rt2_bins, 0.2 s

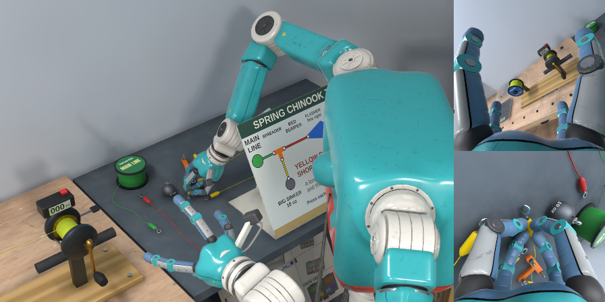R 451 -338 20, 55 -4 -83, 54 -74 40, 13, tips 0 -12 122, 10 0 122, 0 14 122, -9 0 122. L 393 322 431, 66 -75 -7, -74 -67 5, 126, tips 0 73 123, 73 0 123, 0 -73 123, -73 0 123. Base. Camera 278 1261 1258, 4 -82 -57, -100 -3 -3

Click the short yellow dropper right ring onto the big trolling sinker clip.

0 127 129 127 129 127 129 255 128 129 127 127 128 127 128 127 127 129 128 127 128 128 128 128 128 128 0 128 128 128 128 128 128 128 128 128 128 128 128 128 128 128
